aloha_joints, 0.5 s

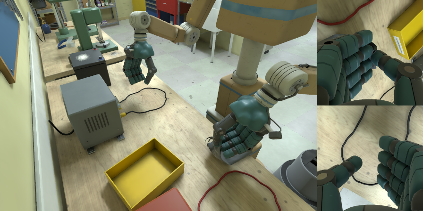R joints 18 10 102 22 -107 72, 516 -205 1041, 17 20 -96, 51 -86 -9, 30, tips 0 -29 180, 43 26 183, 14 26 183, -14 26 183, -43 26 183. L joints -8 21 119 28 -78 168, 453 286 1013, 49 -18 -85, 80 -30 52, 0, tips 0 15 181, 43 -6 184, 14 -6 184, -14 -6 184, -43 -6 184. Torso joints 747. Camera 823 552 1514, -36 -69 -63, -87 50 -6
[-0.131, 0.363, 2.071, 0.497, -1.367, 2.937, 0.00, 0.000, 0.015, 0.181, 0.043, -0.006, 0.184, 0.014, -0.006, 0.184, -0.014, -0.006, 0.184, -0.043, -0.006, 0.184, 0.319, 0.170, 1.774, 0.383, -1.861, 1.257, 0.19, 0.000, -0.029, 0.180, 0.043, 0.026, 0.183, 0.014, 0.026, 0.183, -0.014, 0.026, 0.183, -0.043, 0.026, 0.183, 0.747]

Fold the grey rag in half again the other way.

[-0.246, 0.360, 2.111, 0.493, -1.250, 2.929, 0.00, 0.000, 0.005, 0.178, 0.043, -0.001, 0.183, 0.014, -0.001, 0.183, -0.014, -0.001, 0.183, -0.043, -0.001, 0.183, 0.318, 0.171, 1.776, 0.385, -1.862, 1.258, 0.19, 0.000, -0.030, 0.180, 0.043, 0.027, 0.183, 0.014, 0.027, 0.183, -0.014, 0.027, 0.183, -0.043, 0.027, 0.183, 0.747]
